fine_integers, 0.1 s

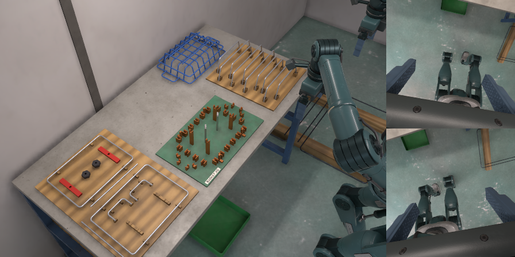R 368 -196 441, 0 0 -100, 0 -100 0, 110. L 381 170 429, 0 0 -100, 0 -100 0, 110. Base. Camera 127 1011 1290, 42 -48 -77, -77 -63 -3
36757,-19587,44143,-31412,-15,4,11000,38061,16992,42863,31406,12,32,11000,0,0,0

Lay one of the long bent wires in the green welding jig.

36774,-19582,44189,-31413,-12,0,11000,38062,16993,42895,31408,11,34,11000,146,-48,46
